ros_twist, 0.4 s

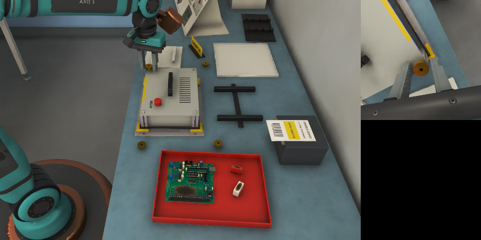R 381 373 73, 0 -1 -100, -98 20 -1, 32. Camera 582 -466 671, -8 70 -70, 99 11 0

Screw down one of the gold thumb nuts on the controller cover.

twist: {linear: {x: 0.000, y: 0.001, z: 0.001}, angular: {x: 0.01, y: 0.00, z: 2.02}}
gripper: {position: 0.032}
